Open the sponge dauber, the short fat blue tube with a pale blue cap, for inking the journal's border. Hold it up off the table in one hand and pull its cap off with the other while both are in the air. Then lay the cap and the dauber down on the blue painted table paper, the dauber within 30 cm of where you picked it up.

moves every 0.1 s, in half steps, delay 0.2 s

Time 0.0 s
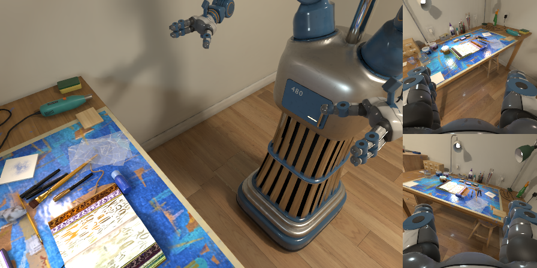C546 R489609475443515420418488556114t500428616i515570617m485570617e531525523 L574603348407534491492504600115t500572616i515429617m485429617e646511362

hold
R500502500 L500502500
R500510500e500510500 L500510500e500510500
R500522500e500522500 L500522500e502522501
R502532501e503532500 L502532501e502532501
R502538501e500540500 L502538501e500540500
R500548500e496548502 L500548500e497546495
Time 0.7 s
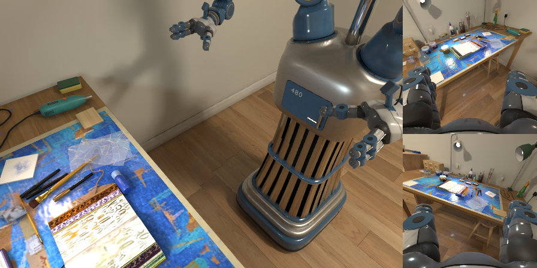C546 R489612475443515420418488556114t500428616i515570617m485570617e531527523 L574606348407535491492504600115t500572616i515429617m485429617e646514362

R500550500e494550501 L500550500e496550492
R500548500e496546502 L500548500e497546495
R500542500e499542502 L500542500e498542499
R500538500e501538498 L500536500e502538501
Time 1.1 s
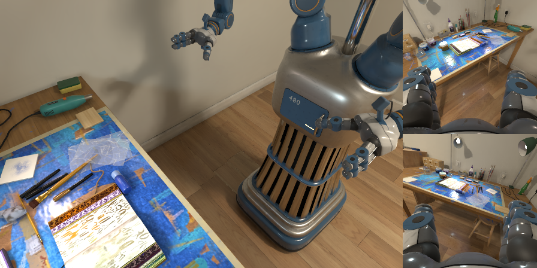C546 R489622475443515420418488556114t500428616i515570617m485570617e531537523 L574616348407535491492504600115t500572616i515429617m485429617e645523361

R502538501e501538498 L500538500e502538501
R502540501e500542500 L502542501e500542500
R500540500e502540501 L500540500e502540501
R500540500e500540500 L500538500e502540501
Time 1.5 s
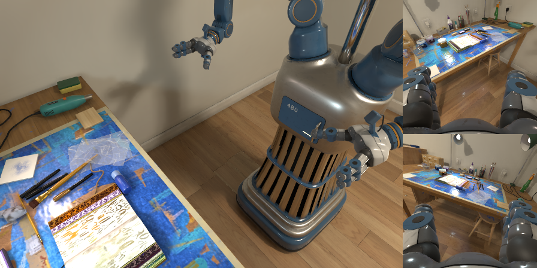C546 R489631475443515420418488556114t500428616i515570617m485570617e530546523 L574625348407534491492504600115t500572616i515429617m485429617e645532361

R500540500e500542500 L501540498e498542499
R500538500e500540500 L503540500e500540500
R500538500e500540500 L500538500e500540500
R502540501e500540500 L499538502e500540500
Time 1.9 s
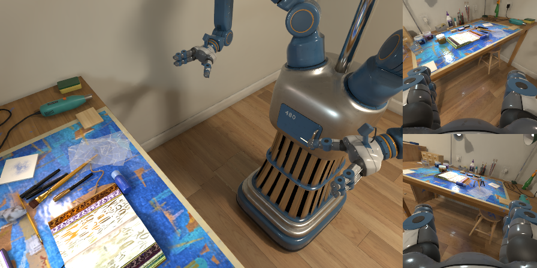C546 R489640475443515420418488556114t500428616i515570617m485570617e530555523 L574634348407534491492504600115t500572616i515429617m485429617e645541361

R502540501e500540500 L500540500e500540500
R500540500e500540500 L502540501e500540500
R500538500e500538500 L502538501e500540500
R500536500e501536498 L500536500e500538503
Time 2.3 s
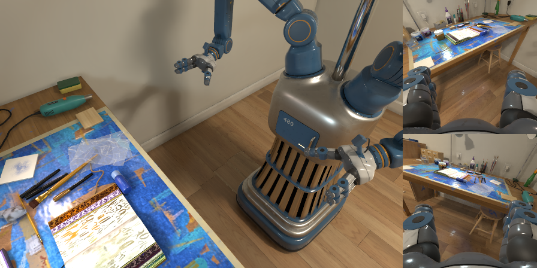C546 R489649475443515420418488556114t500428616i515570617m485570617e530564523 L574643348407534491492504600115t500572616i515429617m485429617e645550361

R500538500e501538498 L500538500e500538503
R500536500e503536500 L500536500e502538504
R500528500e508530499 L500528500e505532509
R502516501e507518498 L500518500e504520508
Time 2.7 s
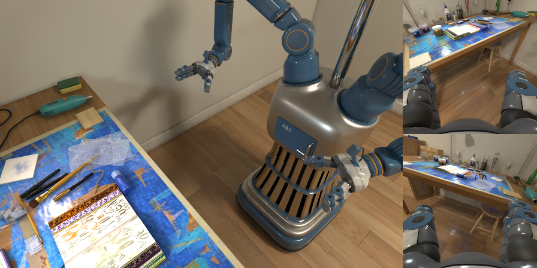C546 R489658475443515420418488556114t500428616i515570617m485570617e530573523 L574651348407534491492504600115t500572616i515429617m485429617e645559361

R502506501
hold
hold
R500502500
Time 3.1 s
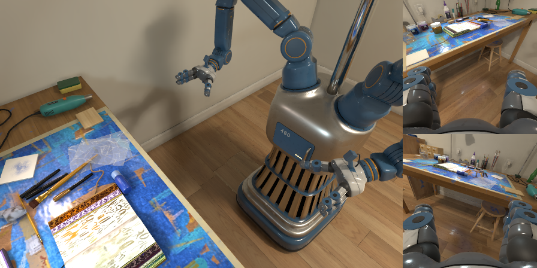C546 R489662475443515420418488556114t500428616i515570617m485570617e532577523 L574656348407534491492504600115t500572616i515429617m485429617e646563363

hold
R498498496 L499498502t500498500i500503500m500503500
R489486476501502498500 L483490502498502499500t500492500i500509500m500509500
R478474454502502497500 L462480503497504498500t500488500i500512500m500512500
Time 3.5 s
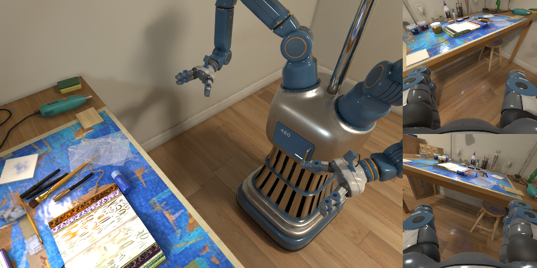C546 R489662475443515420418488556114t500428616i515570617m485570617e531577523 L574656348407534491492504600115t500572616i515429617m485429617e646563362

R466466433505504497500 L442474503492506497500t500489500i500511500m500511500
R460464418508506493500 L431472504489508494500t500489499i500511499m500511499
R457468410509506492500 L423474503488510493500t500490500i500510500m500510500
R456474407511508493500 L421478504488512493500t500495500i500503500m500503500
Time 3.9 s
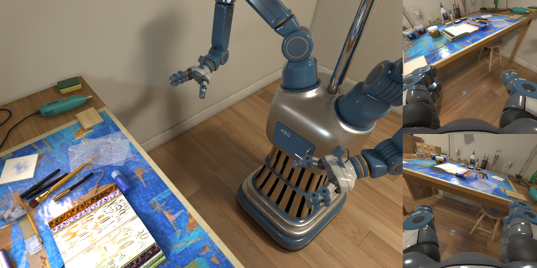C546 R483656463441519421419488558114t500428616i515570617m485570617e533572518 L564651349407536493496508600096t500560616i515442618m485442618e644561365

R455480406512508491500 L418480504485514493500t500499500i500501500m500501500
R455484406512508491500 L418484504483514492500t500499500i500501500m500501500
R455488406512510491500 L416486503483514492500t500491500i500508500m500508500
R453494404511510489500 L415490504485516490500t500499500i500502500m500502500
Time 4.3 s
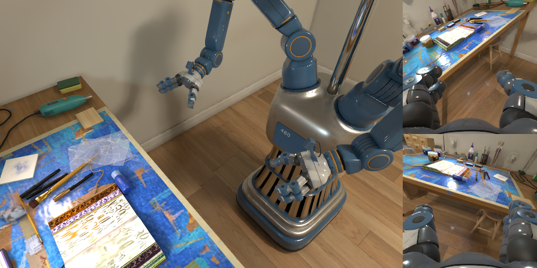C546 R473651443439529426421489561114t500428616i515570617m485570617e534567507 L546647349409541498506518598084t500554616i515448618m485448618e637560366

R453498404511510489500 L415494504485516490500t500496500i500503500m500503500
R453500404513510490500 L417496506483514492500t500501500i500499500m500499500
R453504404513510490500 L418500504483514492500
R455510406513510490500e496512389 L418502504483514492500
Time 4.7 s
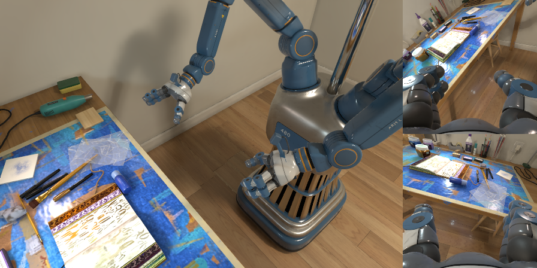C546 R463650422436539434425489565114t500428616i515570617m485570617e530567495 L528645350412547504519529594076t500550616i515451618m485451618e628563365

R455514406512510491500e509514367 L416506503483514492500
R453514404511508493500e515526364 L418510504485512493500
R452518406511508493500e511542376 L421516504488510493500
R452522409511508493500e504556391 L424518506489510494500
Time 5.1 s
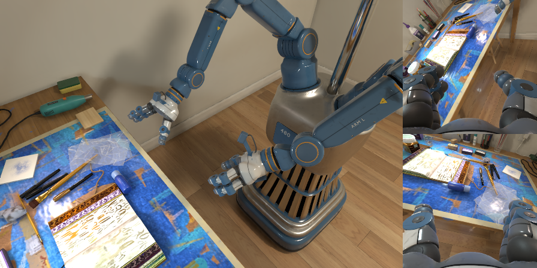C546 R453652401436549441429489569114t500428616i515570617m485570617e529570473 L509646351415553507531539587077t500550616i515451618m485451618e616569363

R455528416508506496500e498566409 L432520505491508495500
R457534425507506498500e490576429 L443526504492506497500
R462536439504504498500e483576451 L455526502
R469536455 L466526501
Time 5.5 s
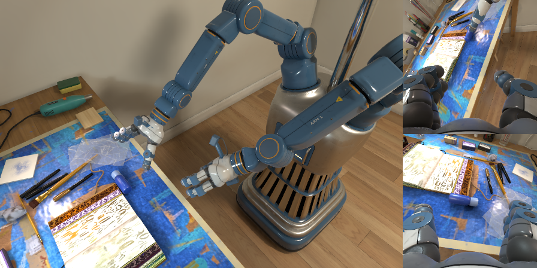C546 R443658382436556448431488571114t500428616i515570617m485570617e530581450 L493650352418557508539544581077t500550616i515451618m485451618e601576367

R477530471 L478522503
R484526485 L486518502
R492514494 L494508501
L500504500
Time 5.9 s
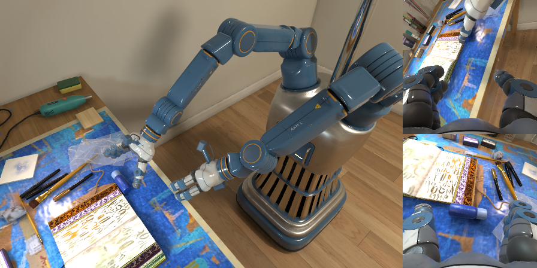C546 R437665373436558449432488572114t500428616i515570617m485570617e526596442 L486656353419557508540544580077t500550616i515451618m485451618e593582368

hold
hold
R500500500
hold
L502496501
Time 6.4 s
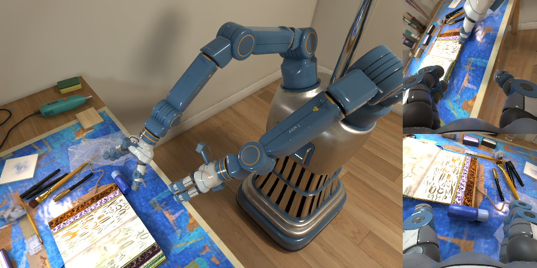C546 R436666372436557449432487572114t500428616i515570617m485570617e525598442 L486657353418557508539544580077t500550616i515451618m485451618e592584368

hold
hold
hold
R489516494t500504500i500494500m500494500
R480532490t500511500i500489500m500489500
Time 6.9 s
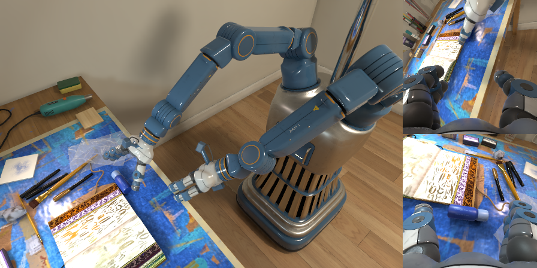C546 R436666372436557449432487572114t500428616i515570617m485570617e525598442 L486657353418557508539544580077t500550616i515451618m485451618e592583368

R483540492t500512500i500489500m500489500
R491532495t500510499i500490499m500490499
R497522498t500510499i500490499m500490499
R499514502t500511500i500489500m500489500
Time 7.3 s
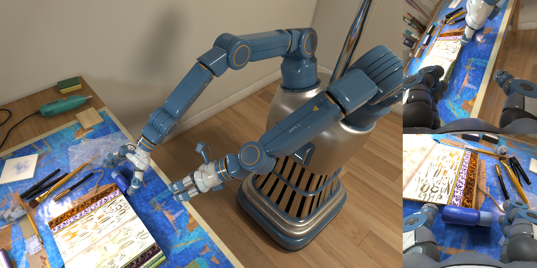C546 R433673370436558449432487572098t500439616i515560618m485560618e523606441 L486657353418557508539544580077t500550616i515451618m485451618e592583368

R500506500t500502500i500499500m500499500
Rt500504500i500498500m500497500
Rt500506500i500497500m500495500
Rt500507500i500495500m500493500
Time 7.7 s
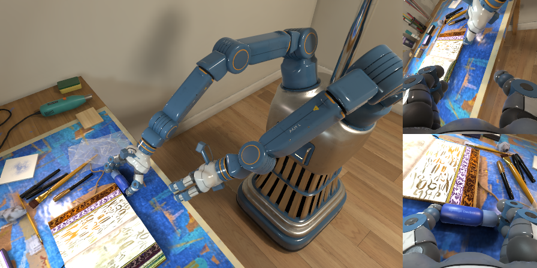C546 R432675370436557449432487572084t500446616i515552618m485554617e522610441 L486657353418557508539545580077t500550616i515451618m485451618e592583368

Rt500508500i500494500m500491500
Rt500508500i500495500
Rt500508500i500496500m500490500
R504500501500498500500i500497500
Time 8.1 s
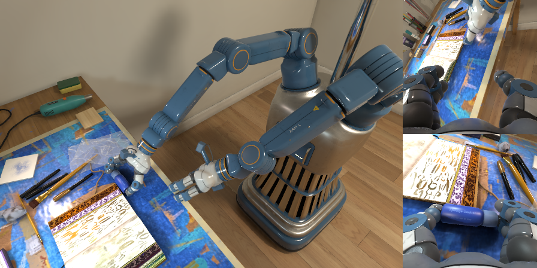C546 R433675370436557449432487572079t500448616i515547618m485553617e522610441 L486657353418557508539544580077t500550616i515451618m485451618e592583368

R519492502499494502500m500489500
R536484503496490505500
R539482503493480509500e509452512
R536488503489472511500
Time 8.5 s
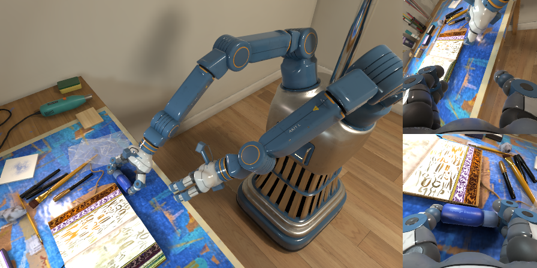C546 R435675370437556447430487570077t500449616i515544618m484553617e522608441 L486657353418557508539544580077t500550616i515451618m485451618e592583368

R532496505490466510500
R532496502491464508500m502489500
R532496502492466507500
R529498502495468503500
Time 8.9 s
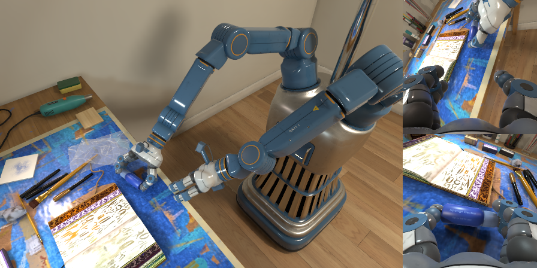C546 R443673371446548431418486555077t500449616i515544618m484553617e521600446 L486657353418557508539544580077t500550616i515451618m485451618e592583368

R529502502497470500500
R526506503497476500500
R523512503498484499500
R516516502500492500500
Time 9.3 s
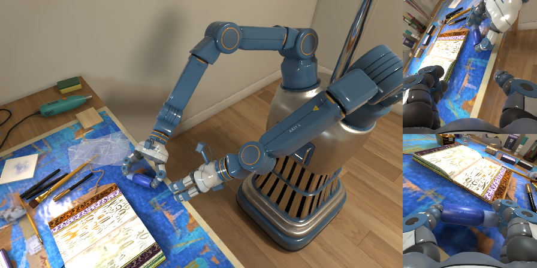C546 R449673371462544419408485535077t500449616i515544618m484553617e516602456 L486657353418557508539544580077t500550616i515451618m485451618e592583368

R509510502
R504504501
Rm501490500
hold
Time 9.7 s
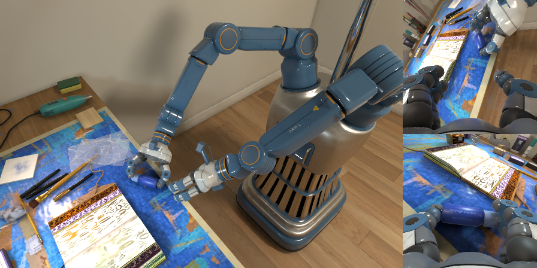C546 R452676371466544417406485530077t500449616i515544618m484553617e515603457 L486657353418557508539544580077t500550616i515451618m485451618e592583368

Rt500505500m501493500
R500500500t500502500m500497500
Rt500499500i500501500m500500501
R500498500t500498500i500502500m500501500
R500496500t500498500i500503500m500501500
R500492500t500497500i500503500m500502500
R500482500t500494500i500508500m500505500 L499498502
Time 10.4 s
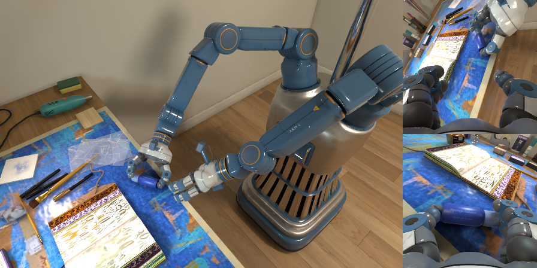C546 R452676371466544417406486530079t500448616i515544618m485555617e515603457 L486657353418557508539544580077t500550616i515451618m485451618e592583368

R499458502t500489500i500516500m500510500 L491492508
R496434505499498502500t500490500i500516500 L479486517
R490418515499488507500m500505500 L466488527
R486414527500476516500m501500500 L458494533
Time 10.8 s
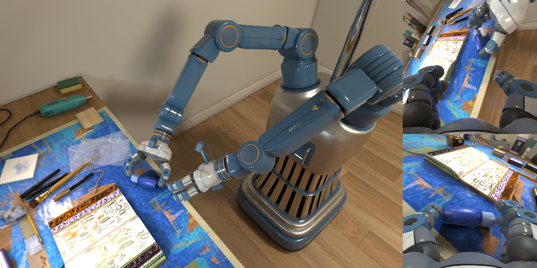C546 R452671371466544417406485530091t500442616i515552618m484560617e516600458 L485656353418557508539544581077t500550616i515451618m485451618e591583369

R491430541500466523500m500499500 L453504534
R501450554500460526500 L453512534501500498500
R510468559500458526500 L456520534
R516480561499458527500 L461520530
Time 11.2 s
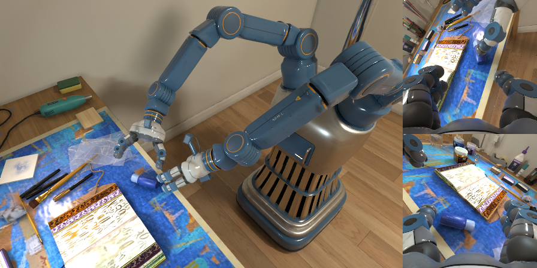C546 R450655377475541412404475515105t500435616i515563618m485564617e517592463 L476655360418557508539544580077t500550616i515451618m485451618e584585375

R521488560499458527500 L469522524
R527492559499460527500 L472522519
R530492559499462524500 L479522514
R531494558498466522500 L484520510
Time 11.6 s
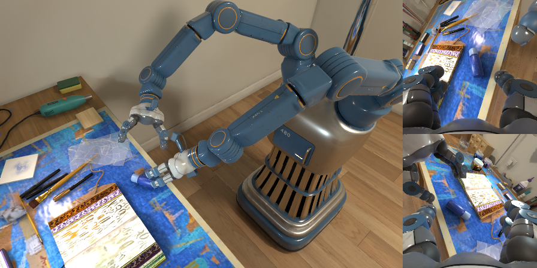C546 R453650390496538408411456486106t500435616i515563618m485564617e516590470 L468660366419558509540544581077t500550616i515451618m485451618e577592382

R530498549499472517500 L488516506
R526498538500480513500 L492512504
R514498521 L496506502
hold
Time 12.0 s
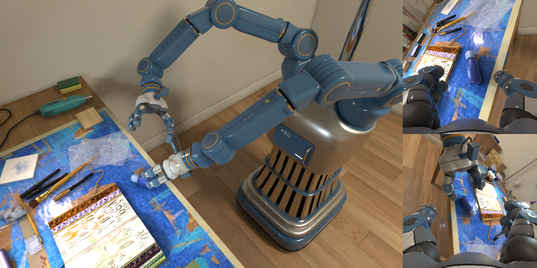C546 R459649402512538408425443466106t500435616i515563618m485564617e515589477 L463664368419558509540544581077t500550616i515451618m485451618e573597384

hold
hold
R502498501499492504500t500503500i500498500m500497500 L487512500500498500500t500498500i500502500m500502500
R502498501500484510500t500509500i500492500m500491500 L474526500t500493500i500508500m500508500
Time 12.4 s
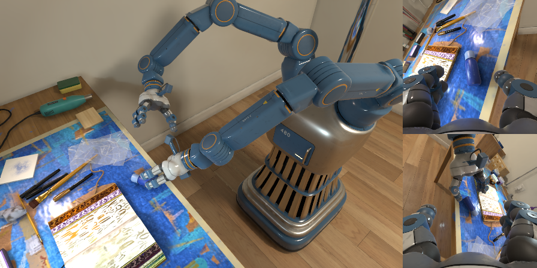C546 R461648405515539409428441463106t500435616i515563618m485564617e515588478 L463665369419558509540544581077t500550616i515451618m485451618e573598384

R500500500500478513500t500512500i500489500m500488500 L475532503t500489500i500512500m500512500
R501500498500476516500t500511500i500489500m500489500 L483530499499498502500t500489500i500512500m500512500
R501498498499476517500t500502500i500499500m500498500 L491524498t500488500i500512500m500512500
R501498498499478514500t500505500i500497500m500496500 L496520499t500487500i500513500m500513500
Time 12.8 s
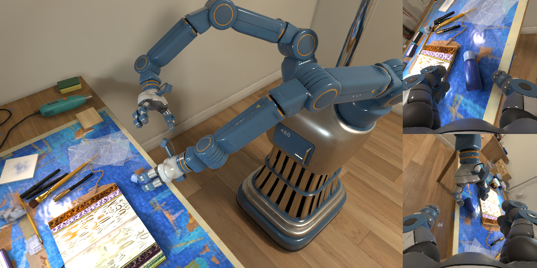C546 R461648405522540411436437456092t500442616i515557618m485557617e514591477 L459670369419558508539544581067t500545616i515456618m485456618e569605387

R502498501499482512500t500502500i500497500 L497516500500498500500t500487500i500513500m500513500
R502498501500486510500t500503500i500498500 L500514500t500487500i500513500m500513500
R500500500499488507500t500501500 L501512498t500487499i500514499m500514499
R500500497501492506500t500502500i500499500m500498500 Lt500488500i500514499m500514499
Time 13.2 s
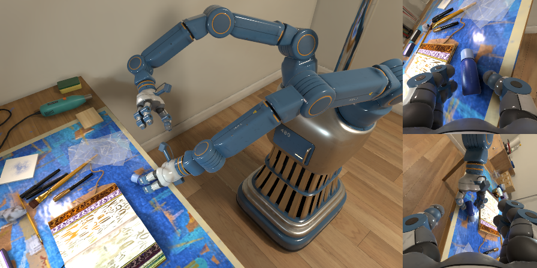C546 R461648405531542415451430447081t500448616i515552618m485551617e512597475 L457674369418557507538544581039t500530616i515470618m485470618e568609387

R500500497500496503500t500505500i500497500m500496500 Lt500499499i500502498m500503498
R500498500t500501500i500500499m500499500 Lt500498497i500501498m500506496
Rt500499500i500499500m500501500 Lt500495495i500501497m500509494
hold
